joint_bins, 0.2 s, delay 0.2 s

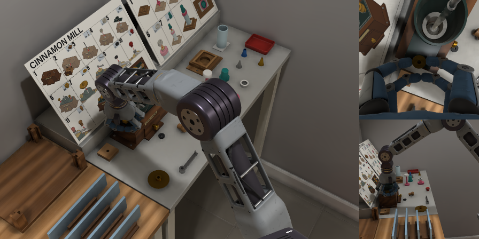R joints 11 31 89 -12 53 150, 919 -165 75, 9 -19 -98, -90 -43 0, 23, tips 17 -19 130, 18 20 130, -18 11 129, -18 -4 128. Torso joints 314. Camera 252 534 1194, 36 -55 -75, -83 -55 1

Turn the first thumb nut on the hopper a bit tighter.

131 126 131 134 123 96 73 128 131 128 128 126 128 128 129 129 128 124 129 128
